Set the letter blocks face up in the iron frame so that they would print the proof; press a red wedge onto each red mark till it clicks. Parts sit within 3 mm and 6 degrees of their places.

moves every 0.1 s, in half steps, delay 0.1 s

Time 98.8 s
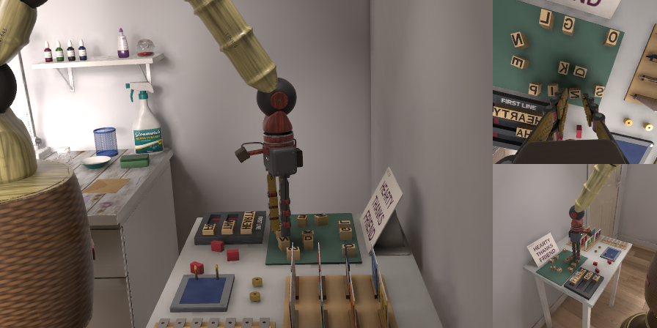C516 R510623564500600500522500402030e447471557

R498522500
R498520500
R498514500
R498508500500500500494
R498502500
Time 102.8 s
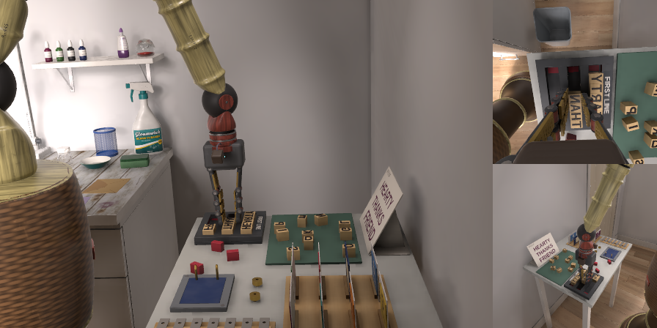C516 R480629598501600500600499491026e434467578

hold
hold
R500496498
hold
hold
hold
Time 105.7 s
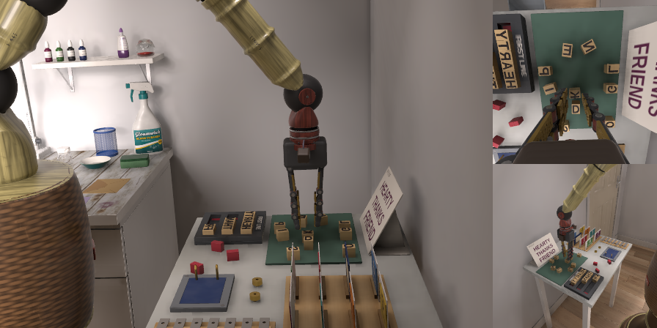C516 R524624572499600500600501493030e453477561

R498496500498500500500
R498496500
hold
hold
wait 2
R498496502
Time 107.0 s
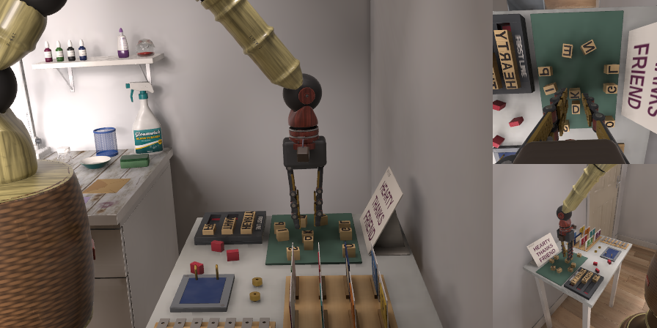C516 R524624572500600499600500493030e453478562

R498518498
R498514498
R498510500
hold
hold
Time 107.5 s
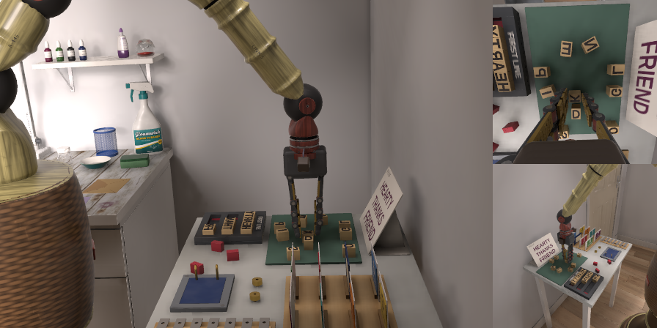C516 R524629572499600499600500493030e455481562

hold
R498496498500500500494
hold
hold
hold
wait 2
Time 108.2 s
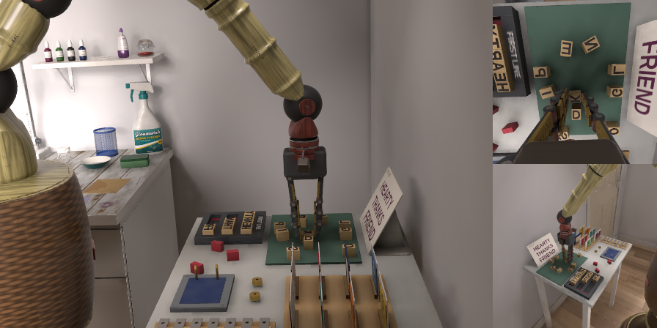C516 R524629572499600499600501493028e455481562

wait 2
R498492500
R498482500
R498470500
R498458500
R488456508
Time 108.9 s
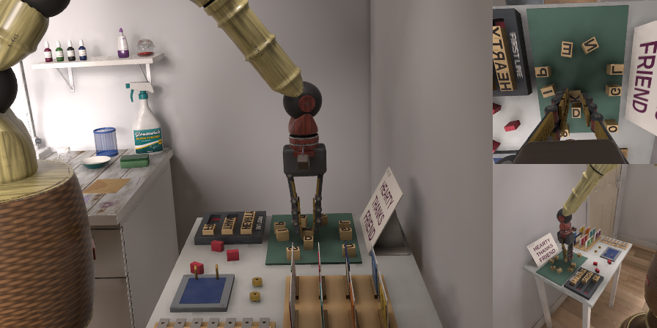C516 R524626572499600499600500493026e454479562

R470458521
R442466538500500498500
R421476553
R407486563501502496500
R407494567501502496500
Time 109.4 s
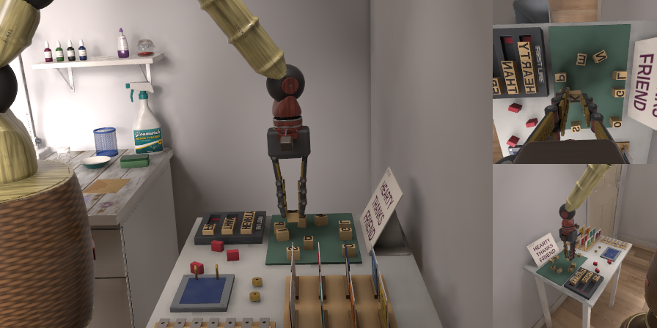C516 R514618579501600499600499493026e446470565

R405498564501500496500
R405498564501500496500
R407500563501502496500
R412506559501502496500
R426512550
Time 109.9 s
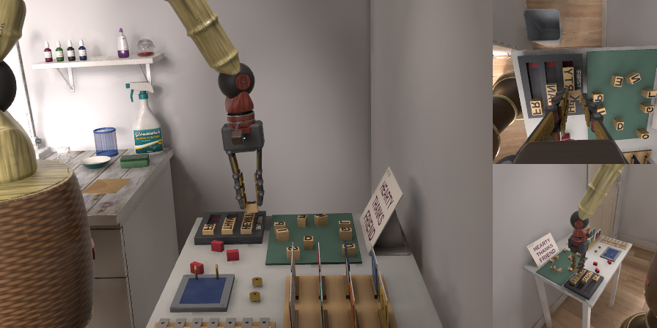C516 R491618596506600499599494492026e432462574

R447518533
R472516517
hold
R498500500
hold
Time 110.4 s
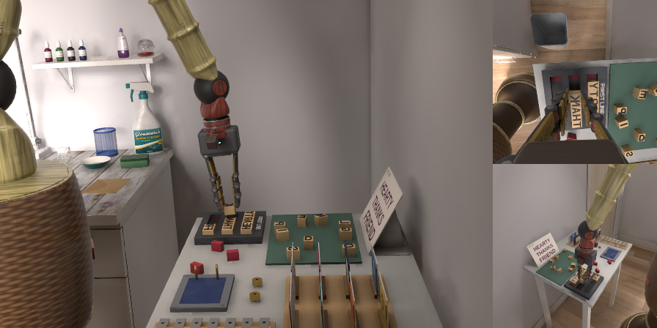C516 R480622604507600499599493491026e428462580

hold
R498508498
R498520498
R499526496
R501520496
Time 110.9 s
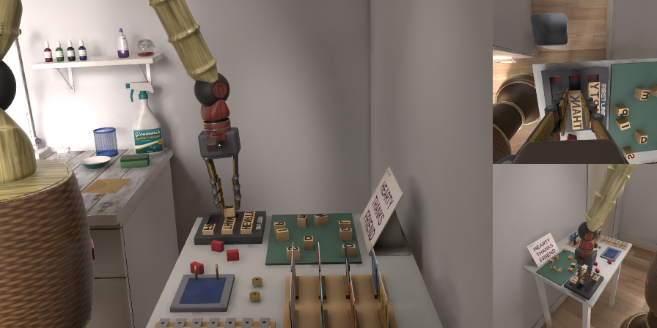C516 R479624604506600499599493491026e429463581

R501514494500500502500
R499512492501500506500
R499508492501500508500
R499504496501500508504
R498500498501500506500
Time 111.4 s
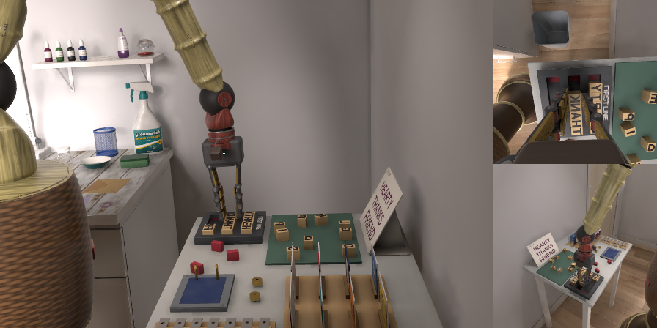C516 R480628603503600499600497491026e433467581

R498498498
hold
hold
hold
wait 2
R501496496
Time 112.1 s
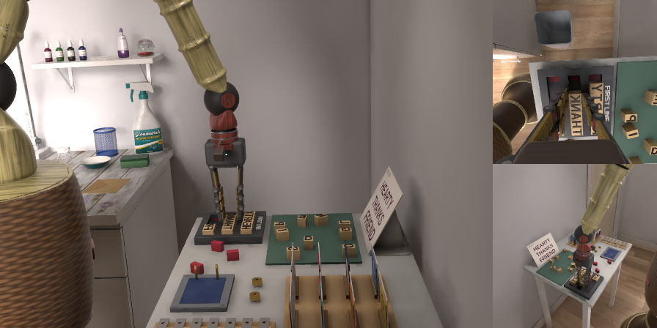C516 R480629603500600500600500491030e434468581

hold
hold
R498498498
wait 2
R498480498
R501466494
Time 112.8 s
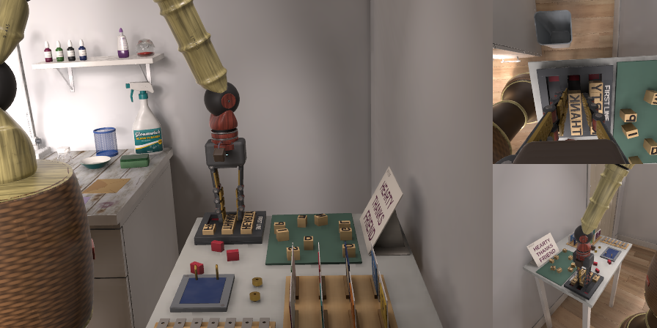C516 R480629603500600500600500491030e434468581

R512454480500498498500
R524456460500496500500
R542464436500494500500
R554478416500494500500
R559488407500494500500
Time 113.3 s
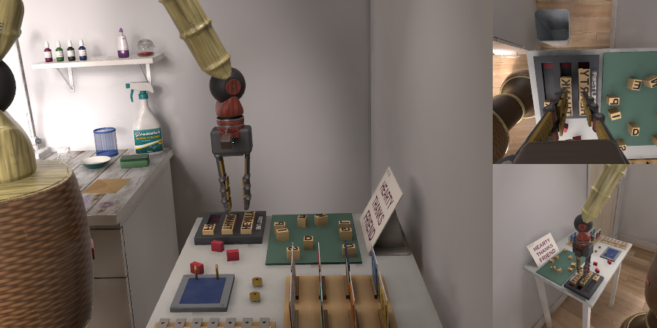C516 R486620594501600500600499494030e432462575

R560494405500494500500
R558496405498492502500
R558498405498492500500
R560496405498494500500
R557500407498494500500
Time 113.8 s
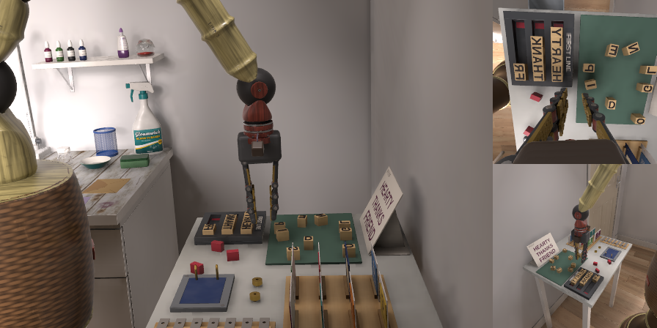C516 R501619570500600501600500500030e440464561

R557504411498494500500
R551510418498494500500
R537516440498494498500
R521520461498496498500
R507514485
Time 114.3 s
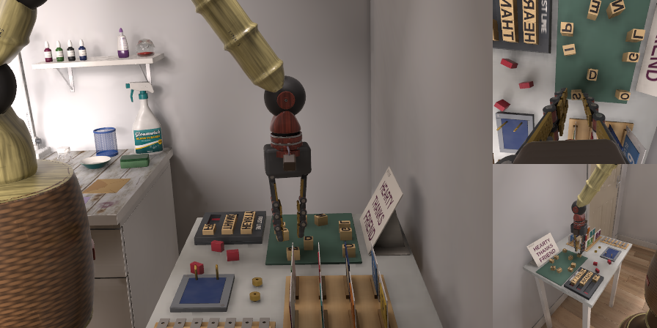C516 R514622551499600501600501505030e447470550

R501504496
hold
hold
hold
hold
R497498504
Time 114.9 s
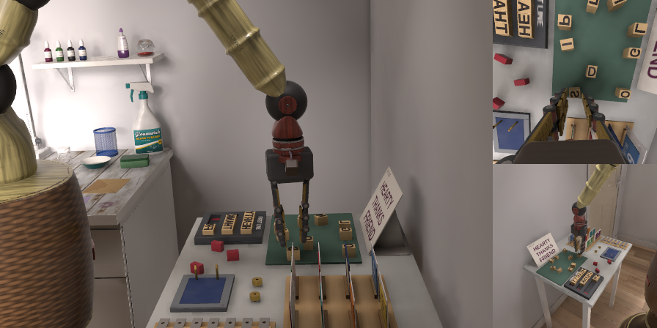C516 R515623550500600500600500506030e449472549

hold
hold
hold
R498506500
R498514500
R498520500
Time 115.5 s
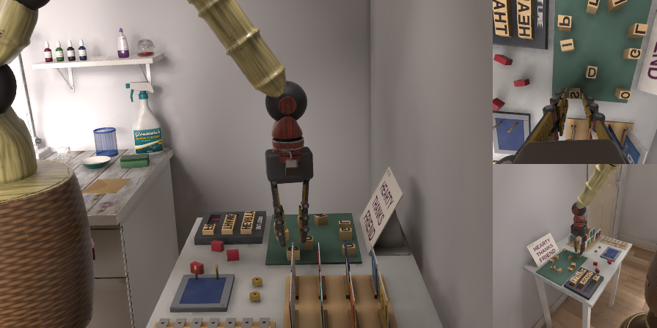C516 R515624550500600500600500506030e449473549

R498518500
R496514501
R496510501500500500494
hold
hold
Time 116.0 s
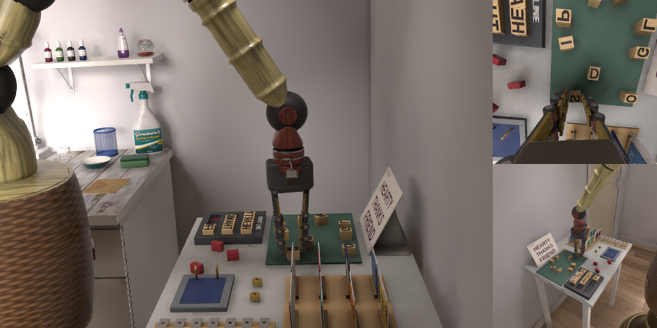C516 R514629550499600500600501506030e451476549

hold
hold
hold
R498496500
R498488500
R498476500
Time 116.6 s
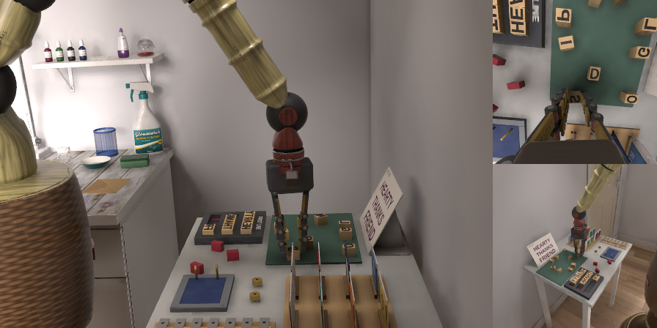C516 R514629550499600500600501506026e451476549

R498464500
R498458502500504500500
R492460509500520500500
R488466520500542500500
R477476538500566500500
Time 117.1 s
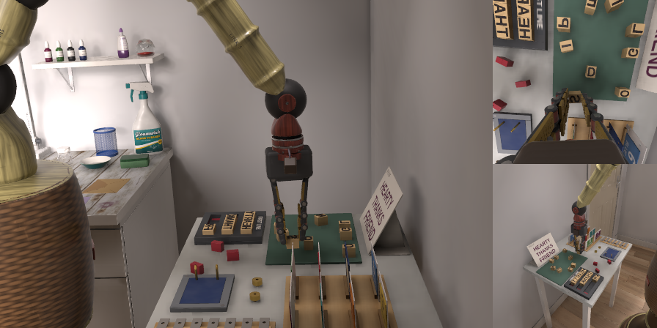C516 R514621550500600500600500500026e448471549

R470480552500582502500
R465486561500592502500
R465492561502594502500
R463496560502594502500
R463496558501594504500
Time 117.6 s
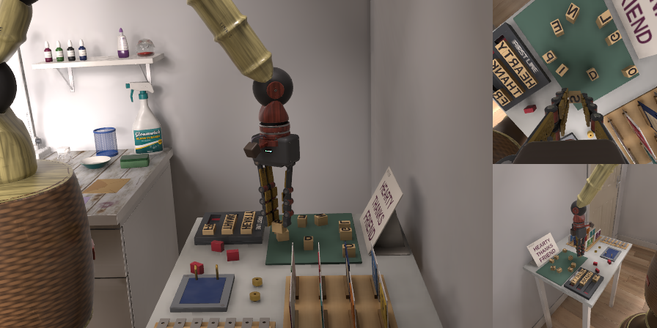C516 R507618563499600499577500436026e443466556

R465496561499594504500
R465496561499594504500
R465498561499594504500
R465496559499594504500
R465496559497594504500
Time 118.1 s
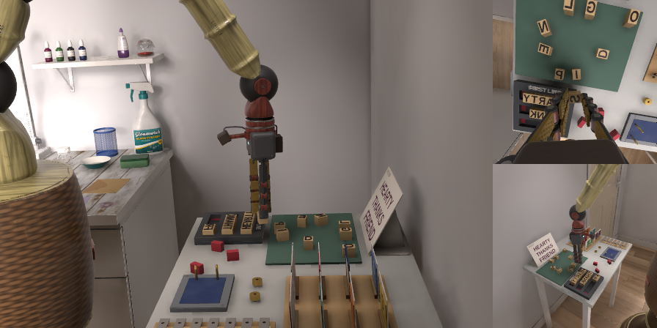C516 R499618578496600500506500400026e439465564

R465496559497594504500
R463498558497594504500
R463498558497594504500
R463500558495594503500
R465500559495594503500
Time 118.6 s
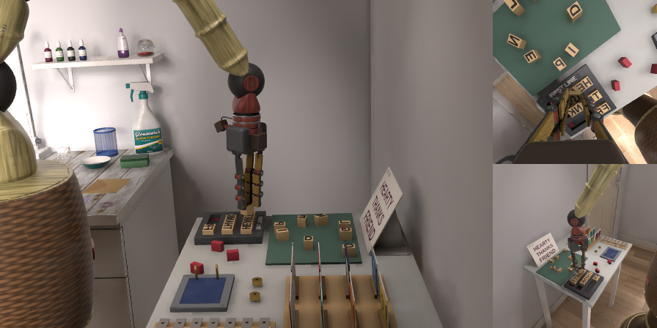C516 R490618593494600500431496427026e436464573

R465504557495594503500
R468508553496590501500
R474514540498574502500
R483516525498554502500
R492510509500530500500
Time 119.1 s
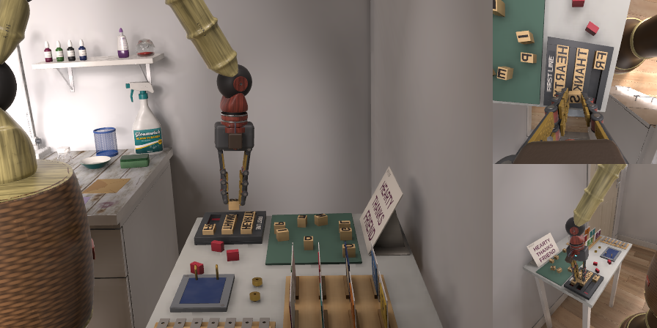C516 R482620607492600500400492496026e434465581

hold
R498496498
hold
hold
hold
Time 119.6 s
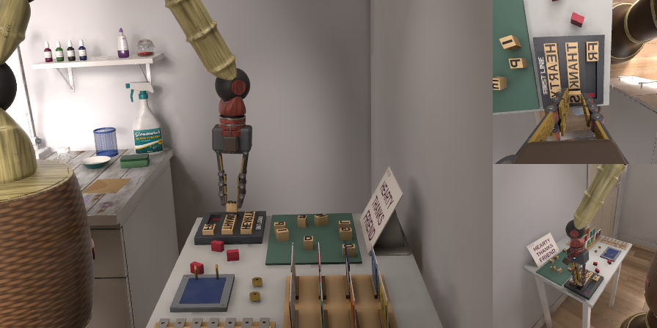C516 R482622609492600500401492509026e434466582

hold
R499498496
hold
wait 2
R498508498
R498518498
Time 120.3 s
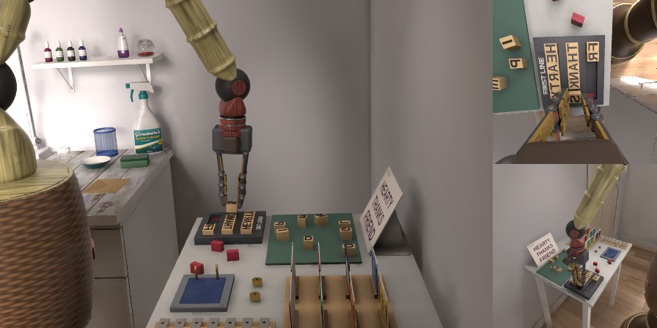C516 R482622609492600500401492509026e434466582

R498524498
R500520498
R497514495501500496500
R496510491499500492500
R495506493500500490500
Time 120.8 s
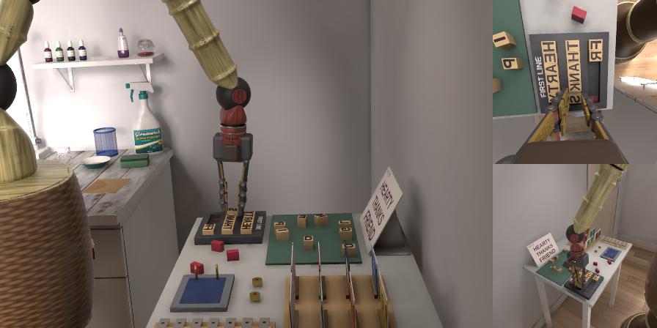C516 R482627609493600500401493509025e436469583

R495502495499500492504
R496500497
R498498498500500498500
hold
hold
